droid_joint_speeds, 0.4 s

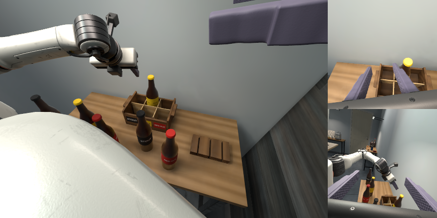R joints 64 -6 -15 109 -91 92 -12, 330 108 1333, -19 96 -22, 97 22 9, 128. L joints 100 94 -88 138 -123 90 79, 410 463 1069, 53 40 -75, 61 -79 1, 58. Torso joints 392. Base. Camera 132 51 1361, 53 44 -73, 63 -77 0

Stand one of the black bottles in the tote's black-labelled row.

[0.01, 0.01, 0.00, -0.01, 0.01, -0.01, 0.01, 0.00, 0.22, 0.29, -0.10, 0.03, 0.06, 0.39, 0.24, 0.55, -0.003, 0.000, 0.000, 0.000]
